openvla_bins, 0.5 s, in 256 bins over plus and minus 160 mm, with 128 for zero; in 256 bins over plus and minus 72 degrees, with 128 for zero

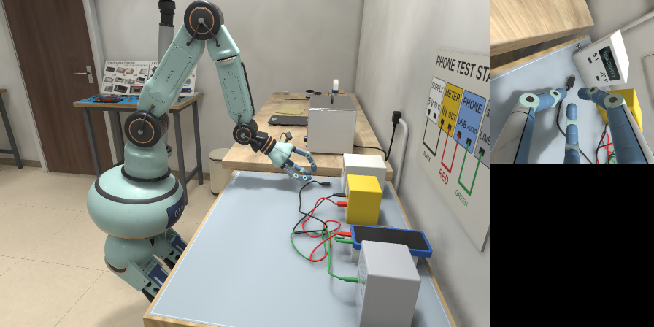R 211 30 1076, 84 54 10, 14 -5 -99, 21, tips 0 -18 147, 16 10 146, -16 9 147. Base. Camera 489, -2 -93 -38

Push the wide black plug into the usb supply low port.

138 130 126 134 125 126 47 128 125 129 131 130 128 125 129 128 128 128 128
